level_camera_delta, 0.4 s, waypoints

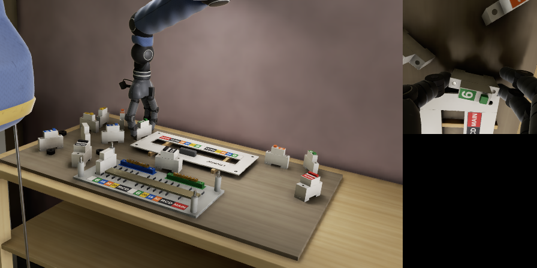R -174 546 1564, 0 100 0, 45 0 89, 71, tips 0 -40 178, 15 56 178, -15 52 179. Base. Camera 598, 3 33 94, 100 -8 0

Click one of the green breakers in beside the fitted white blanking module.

R501498500500500500484t500520496m500474497 B500500500
